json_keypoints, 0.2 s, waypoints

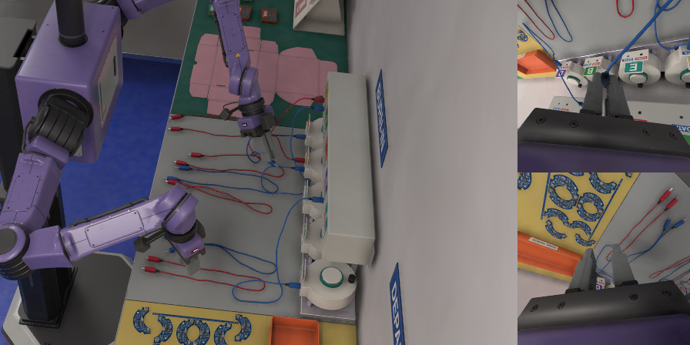R 390 -417 1032, 13 11 -98, -65 76 0, 26. L 544 -13 1005, 41 -39 -82, 56 82 -11, 11. Base. Camera 500 -1442 2329, 1 72 -70, 99 7 9
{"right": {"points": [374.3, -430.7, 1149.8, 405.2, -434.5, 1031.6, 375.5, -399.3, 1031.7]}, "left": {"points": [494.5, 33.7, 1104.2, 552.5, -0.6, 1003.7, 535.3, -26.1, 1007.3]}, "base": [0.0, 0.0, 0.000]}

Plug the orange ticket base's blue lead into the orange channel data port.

{"right": {"points": [374.4, -430.4, 1149.9, 405.3, -434.2, 1031.7, 375.6, -399.0, 1031.8]}, "left": {"points": [535.9, -3.1, 1110.0, 603.1, -16.2, 1011.0, 600.2, -35.8, 1013.5]}, "base": [0.1, 0.0, -0.001]}
